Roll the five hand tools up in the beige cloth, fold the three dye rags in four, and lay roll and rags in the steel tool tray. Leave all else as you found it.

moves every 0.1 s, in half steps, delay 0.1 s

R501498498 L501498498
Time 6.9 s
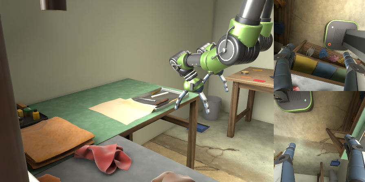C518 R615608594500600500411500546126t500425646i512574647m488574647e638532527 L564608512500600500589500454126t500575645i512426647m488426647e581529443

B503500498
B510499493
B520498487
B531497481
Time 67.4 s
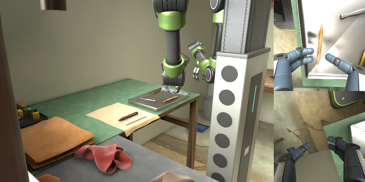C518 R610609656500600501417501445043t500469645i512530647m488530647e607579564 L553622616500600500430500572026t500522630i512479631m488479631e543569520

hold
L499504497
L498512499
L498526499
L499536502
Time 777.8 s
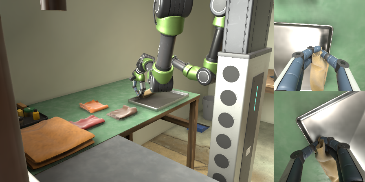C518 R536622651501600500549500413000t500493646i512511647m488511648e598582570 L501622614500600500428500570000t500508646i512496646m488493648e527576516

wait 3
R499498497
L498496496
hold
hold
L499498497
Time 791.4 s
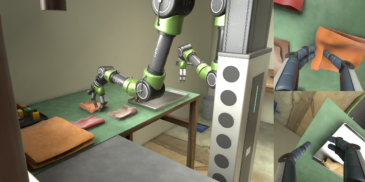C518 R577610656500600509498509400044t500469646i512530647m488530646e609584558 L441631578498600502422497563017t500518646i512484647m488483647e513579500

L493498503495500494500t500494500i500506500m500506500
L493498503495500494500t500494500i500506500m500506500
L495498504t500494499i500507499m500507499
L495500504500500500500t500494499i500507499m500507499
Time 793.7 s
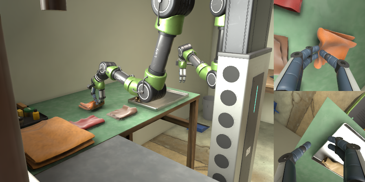C518 R577610656500600509498509400044t500469646i512530647m488530646e609584558 L440621580488599509422485560000t500508646i512492648m488491648e515580499

L514456500508500513500
L516456501508500510500
L517456500508502510500
L514456500508502510500
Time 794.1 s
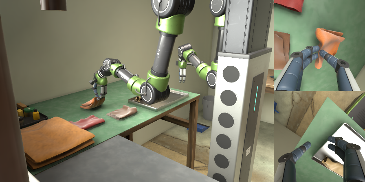C518 R577610656500600509498509400044t500469646i512530647m488530646e609584558 L442614580481597514423476559000t500508646i512492648m488491648e518581496

L517456500508502510500
L517456500508502510500
L519456501508502510500
L519456501508502510500
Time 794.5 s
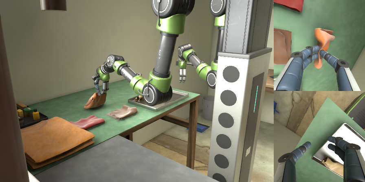C518 R577610656500600509498509400044t500469646i512530647m488530646e609584558 L444607581476595519425469559000t500508646i512492648m488491648e521582493

L520460502507502507500
L525462503505502506500
L528462505
L531464504502502504500
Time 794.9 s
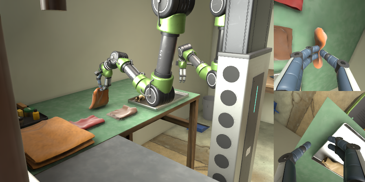C518 R577610656500600509498509400044t500469646i512530647m488530646e609584558 L448601581472593522427464559000t500508646i512492648m488491648e523582491

L531464504503502502500
L532464503505502503500
L532464503505502503500
L530466502502502504500
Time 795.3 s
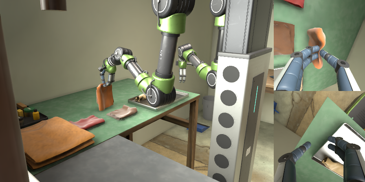C518 R577610656500600509498509400044t500469646i512530647m488530646e609584558 L453595582470592525429461559000t500508646i512492648m488491648e524583491

L528468505502502504500
L522474503
L516482501502502501500
L510490500
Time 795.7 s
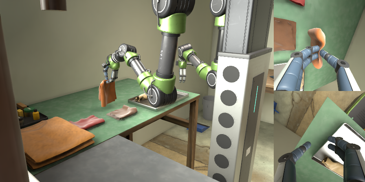C518 R577610656500600509498509400044t500469646i512530647m488530646e609584558 L457590583469591526430459559000t500508646i512492648m488491648e525583490

hold
hold
hold
hold
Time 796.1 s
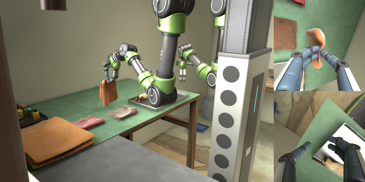C518 R577610656500600509498509400044t500469646i512530647m488530646e609584558 L458589583469591526430459559000t500508646i512492648m488491648e526583490

hold
hold
hold
hold
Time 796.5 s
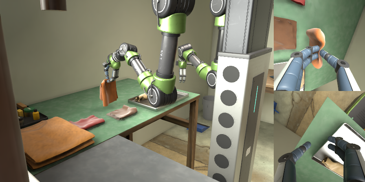C518 R577610656500600509498509400044t500469646i512530647m488530646e609584558 L458589583469591526430459559000t500508646i512492648m488491647e526583490

hold
hold
hold
hold
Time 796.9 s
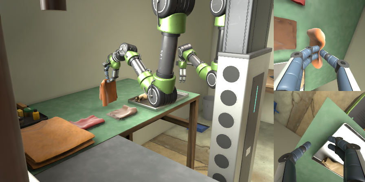C518 R577610656500600509498509400044t500469646i512530647m488530646e609584558 L458589583469591526430459559000t500508646i512492648m488491648e526583490

hold
hold
hold
hold
